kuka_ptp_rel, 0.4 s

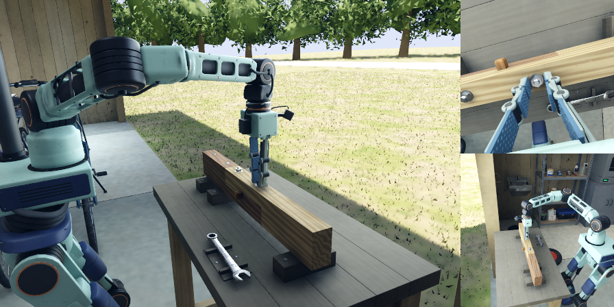R joints -106 -72 -97 91 -72 83 -162, 502 -265 157, 0 0 -100, -7 -100 0, 26. Torso joints 390. Base. Camera 25 -1009 492, 44 85 -29, 88 -48 -4

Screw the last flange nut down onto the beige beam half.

PTP_REL {A1 -0.07, A2 0.05, A3 -0.12, A4 -0.02, A5 -0.11, A6 -0.06, A7 -0.31}
GRIP(0.3)
